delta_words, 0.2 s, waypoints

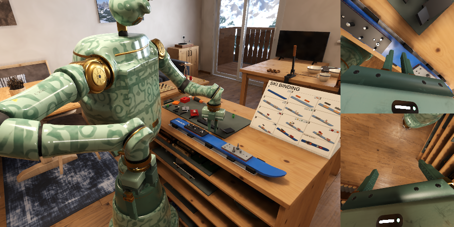R -96 478 429, 1 100 0, 36 0 93, 110. L 202 573 957, -1 100 -1, 91 1 -40, 21. Base. Camera 653, -2 44 90, 100 4 0

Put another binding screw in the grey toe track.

R right 0 tipaway 0 L right 5 down 3 away 54 tipaway 1 ccw 7 B500500500
